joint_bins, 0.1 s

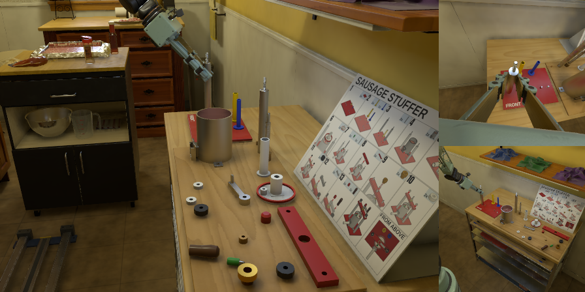R joints -40 39 106 -79 34 -57, 826 419 1041, 65 -18 -74, -26 -97 0, 24. Torso joints 147. Base. Camera 656 -946 1378, 14 90 -41, 99 -16 -1

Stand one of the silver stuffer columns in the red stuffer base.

128 128 128 128 128 128 0 128 128 128 128
